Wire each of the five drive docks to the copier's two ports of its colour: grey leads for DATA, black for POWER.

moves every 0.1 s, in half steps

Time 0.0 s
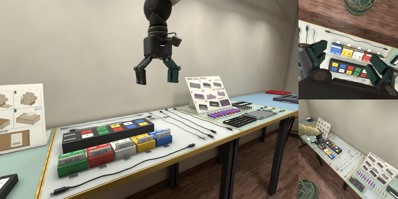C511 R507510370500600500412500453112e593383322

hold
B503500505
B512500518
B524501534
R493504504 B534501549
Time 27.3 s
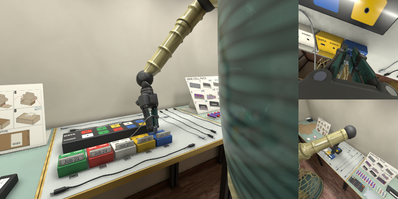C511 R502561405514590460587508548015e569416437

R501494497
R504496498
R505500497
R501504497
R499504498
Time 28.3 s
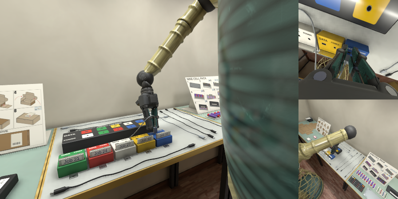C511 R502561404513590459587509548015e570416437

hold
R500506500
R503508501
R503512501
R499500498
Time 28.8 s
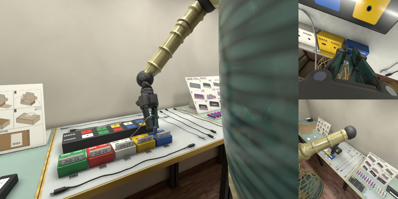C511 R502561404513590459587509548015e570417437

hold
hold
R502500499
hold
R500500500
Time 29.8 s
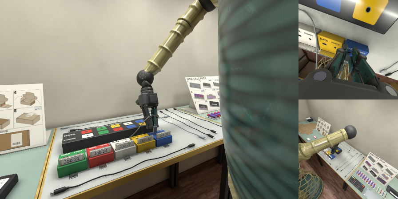C511 R502560404513591459587509548015e570416437

R495504503
R498504501
R501502502
R503502501
R504502500
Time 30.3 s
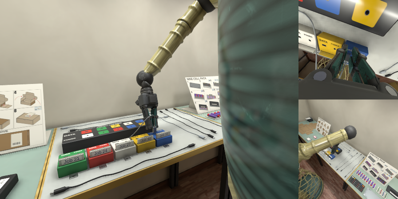C511 R502561405513590459587509548015e570416437

R505502502502498499500
R505502502
R503502501
R500504500
R497506499
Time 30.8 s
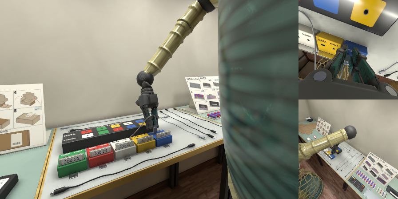C511 R502561405513591460587509548015e570416437

R496508497
R499510498
hold
R500500500500500500500
hold
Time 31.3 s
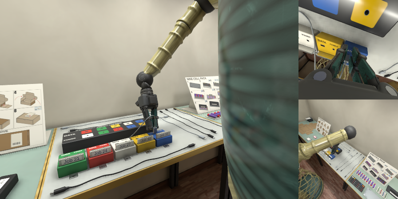C511 R502562405514590459587509548015e569417437

hold
R499498498
hold
hold
R499500498501500502500
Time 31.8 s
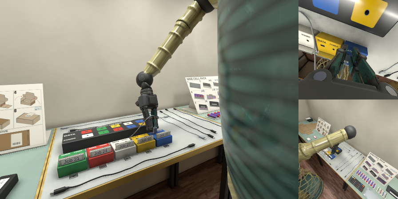C511 R502562405514590460587508549015e569417437

R499502498
R499508498
R499512498500502500500
R499516498
R499520498
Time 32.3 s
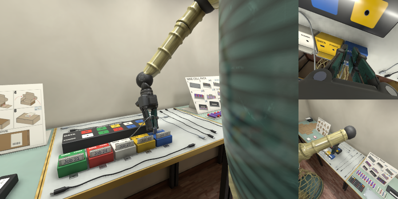C511 R502563405514590459587508548015e569417437

R499522498
R499518498
R499522498
R499528498
R500500500501500502500
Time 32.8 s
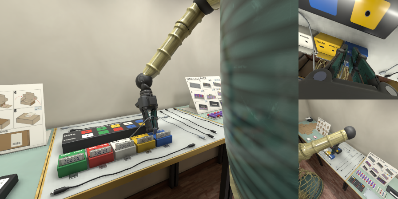C511 R502563405515589458587508548015e568419437

R500500500
hold
hold
hold
hold
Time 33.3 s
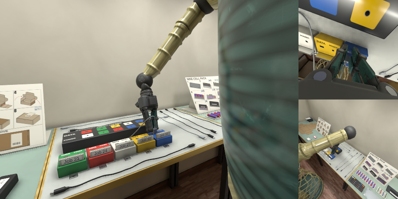C511 R502563405514590459587508548015e568418437

R499500498504502503500
hold
R499498498
hold
hold
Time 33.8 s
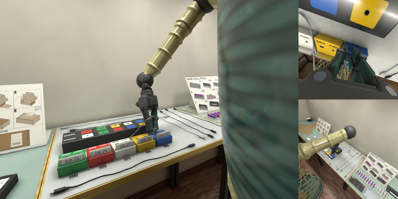C511 R502563405513591460587508548015e568417437

R499498498500500500512
hold
hold
hold
R497494499500498500503
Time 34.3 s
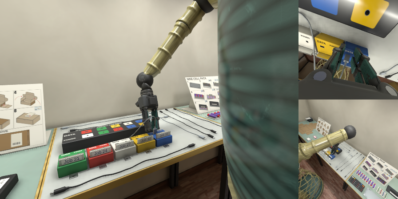C511 R502563405513591460587508548030e568417437

R491482496503496501500
R469470485508484502500
R436466471516468505500
R408472461523456505500
R395482452527448508500
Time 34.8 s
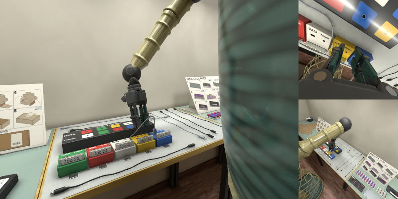C511 R490556400517595474575505566030e552407431

R389488446528442514500e352454432
R388490445528438519500e361458423
R386492446526436522500e371460417
R384492442525434525500e384462413
R385490439522432529500e401468415
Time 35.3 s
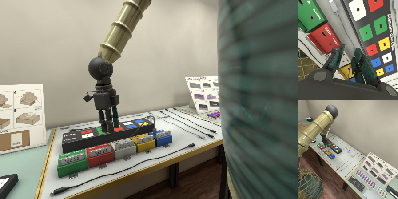C511 R456554384503600509521491597030e515396410

R387492438517428532500e421474427
R389494442512428535500e442492447
R396500447507430535500e467514481
R412508455506438531500e489538513
R433520468503450526500e498556530
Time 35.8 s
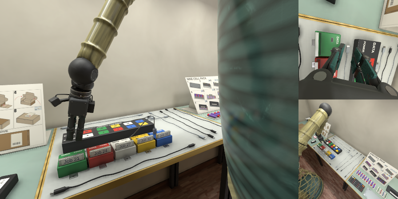C511 R429554370469594510464479591030e500397399

R456528481499468519500e506556536
R478526494499486510500e507546530
R494518501499496503500e507530521
Re507514512
hold
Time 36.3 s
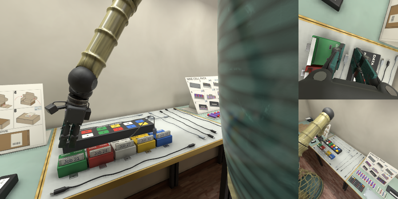C511 R425559368463593506456477587030e500406404

hold
R500500500
R501502502498500501493
R498502505497500499500
R498502508496498497500
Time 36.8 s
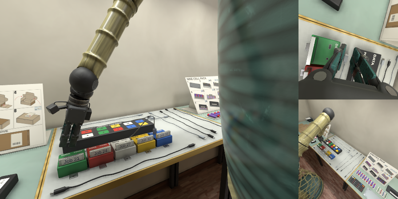C511 R425559369463593504456478587023e501406404

R496502509495498496500
R496502509494500497500
R496502509495500498500
R498502508495498498500
R498502508496498497500
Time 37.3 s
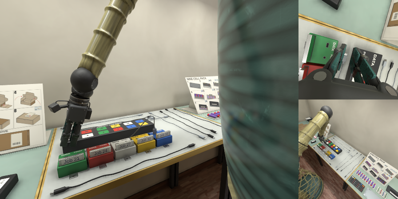C511 R424560372465594499454484587023e498403400

R497502506496500497500
R499508503
R502510504
R504512503
R503510501
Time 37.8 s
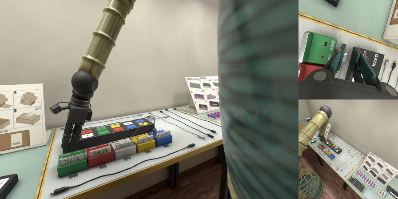C511 R424563373466594498454486588023e496403399

R502510499
R500510500
R503512501
R503510501
R503510501
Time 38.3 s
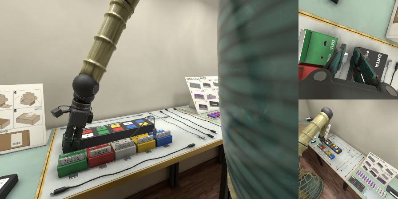C511 R424565373466594498454486588023e497407401

R501510502
R501510502
R503510501
R503512501
R503512501
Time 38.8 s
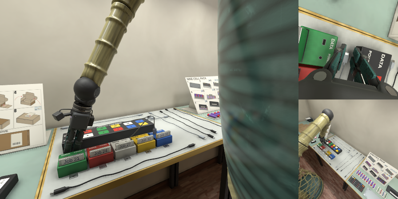C511 R425568373466594498454485588023e497410403

R503510501
R503510501
R503510501
R503510501
R503510501
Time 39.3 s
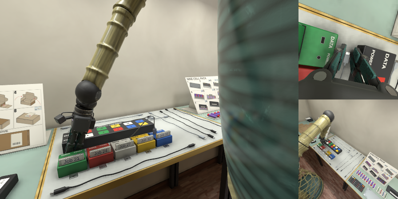C511 R426571374466594498454485588023e497413404

R502510499
R502510499
R500500500
hold
hold
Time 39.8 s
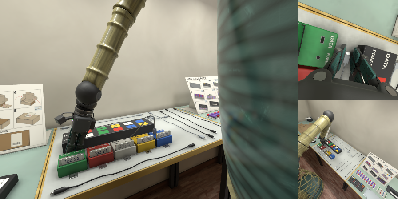C511 R426572374466594498454486588023e497414404

hold
hold
hold
R502500499500500500477
hold
hold
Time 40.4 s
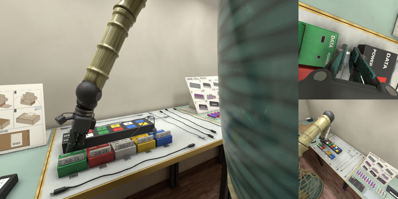C511 R426572374466594498454486588016e498414405

hold
R500494500
R500484500
R500470500
R500454500
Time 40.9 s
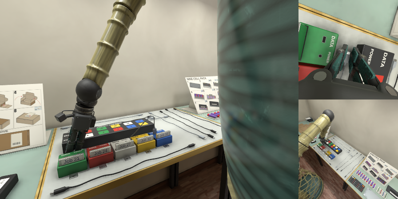C511 R426569374466594498454486588015e498410404

R500456500
R500478500
hold
hold
hold
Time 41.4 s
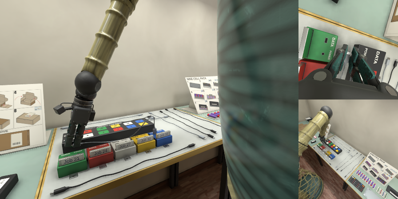C511 R426563374466594498454486588015e498404400

hold
R499482498
R499464503
R501442515
R502426529499498498500e474396398
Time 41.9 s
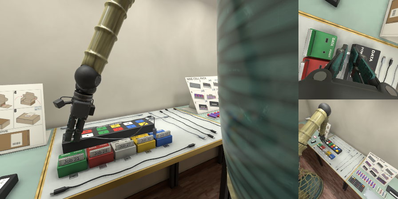C511 R426558375466594498454486588015e498395396

R500436541e444400355
R497462549497500499500e436438362
R496480555e453474405
R500486559498500496500e469490439
R501488581495502496500
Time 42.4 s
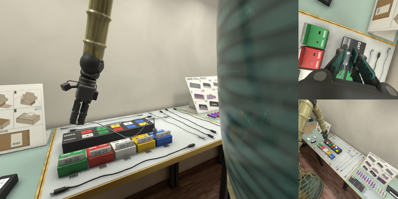C511 R426545389467594495453489588015e486381368

R498494610495500496500
R497498629495500496500
R497502638494500497500
R499510637494500497500
R501520632494500497500
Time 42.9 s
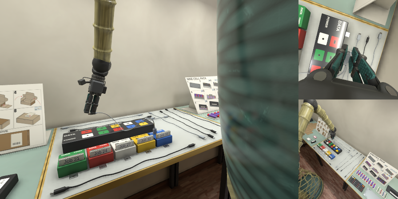C511 R426545419471595489453496588015e480392370

R498550606
R497586574499502498500
R499602544500502500500
R499592519e501576543
R500566504501500502500
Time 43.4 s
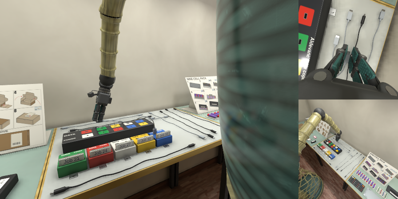C511 R426565441473595486453500588015e478416384

R501540497
R500518496
R498506496
hold
hold
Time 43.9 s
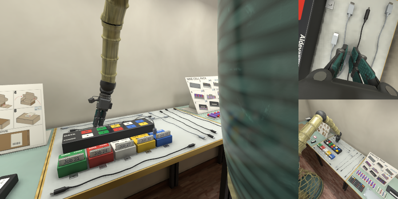C511 R426571441473595486453500588015e478420386

R500500500500500500510
R500500500500500500509
hold
hold
R502498499498500501500
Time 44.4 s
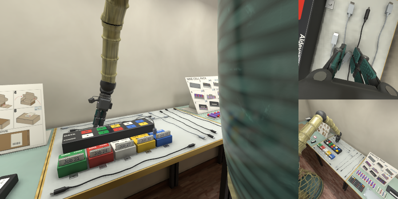C511 R426571441473595486453500588024e478420386

R502498499497500506500
R503498501492500515500
R507496505486500528500e563498575
R512496505479500537500e590506599
R513496507477500542500
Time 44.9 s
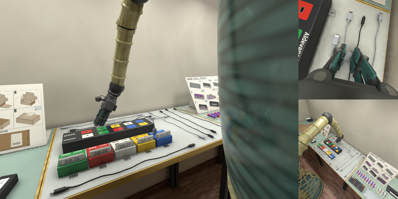C511 R428571441453585475453500588024e491420401

R511494508476500545500
R513496507474500548500
R515498506470500555500
R515500508470500555500
R515502508474500548500
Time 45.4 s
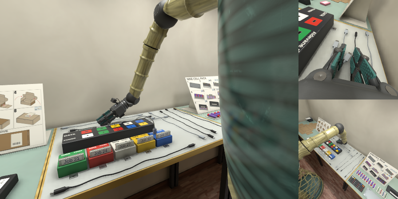C511 R431570443424552460453500588024e520437426

R509500504482500537500
R505500502488500525500
R504500498492500514500
R502500499
R502500499499500503500
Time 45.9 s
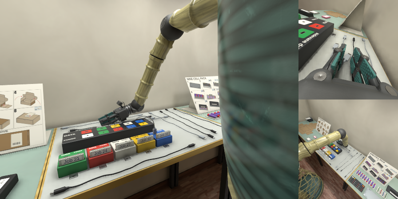C511 R432570444416531456453500588024e528449430

hold
hold
hold
R499500498501510497500
R498500496503524496500
R496498493503542494500
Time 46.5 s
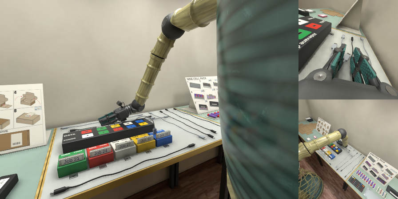C511 R432570444413532463461499592024e530447431

R497498490502552492500
R500498491501540493500
R501500493499520494500e504480500
R498500496501508497500e465476485
R497500499502504499500e447478478
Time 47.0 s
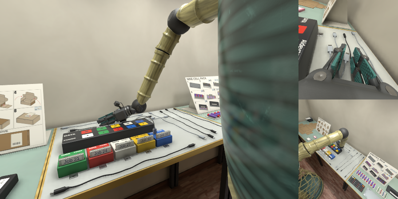C511 R431570442408537489488500599024e535441433

R499498498e465486485
Re485496494
hold
hold
R499500498
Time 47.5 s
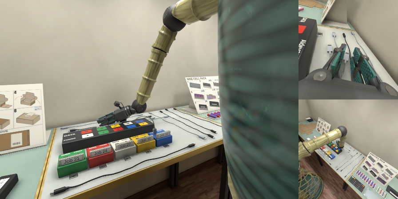C511 R432570442408537490490500599024e531439431

R498500496500504500500e466490484
R499500498500506500500e445484473
R495502498e456490478
R493504499
R502500499
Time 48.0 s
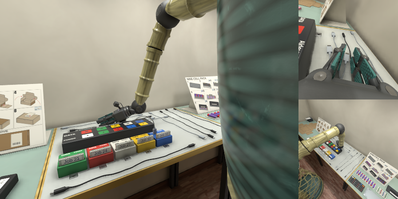C511 R431570442408537493492500600024e523437427

R503498501
hold
hold
hold
hold
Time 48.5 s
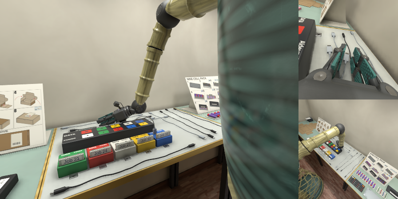C511 R431570442407537493492500600024e523436427

hold
R497498499500500500476
hold
hold
R502500499
